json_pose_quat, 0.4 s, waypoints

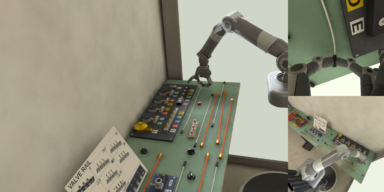R 586 -447 34, 8 -24 -97, 90 -40 17, 5, tips 0 -19 158, 30 114 165, 0 10 160, -30 117 164. Base. Camera 273 1548 1019, 33 -82 -46, -94 -32 -12
{"arm": {"position": [0.586, -0.447, 0.034], "rotation": [0.125, 0.835, 0.535, -0.032], "gripper": 0.005, "thumb": [0.000, -0.019, 0.158], "index": [0.030, 0.114, 0.165], "middle": [0.000, 0.010, 0.160], "ring": [-0.030, 0.117, 0.164]}, "base": [0.000, 0.000, 0.000]}

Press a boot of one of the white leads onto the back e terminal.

{"arm": {"position": [0.586, -0.449, 0.040], "rotation": [0.124, 0.835, 0.535, -0.032], "gripper": 0.000, "thumb": [0.000, -0.011, 0.154], "index": [0.030, 0.109, 0.169], "middle": [0.000, -0.002, 0.154], "ring": [-0.030, 0.115, 0.165]}}
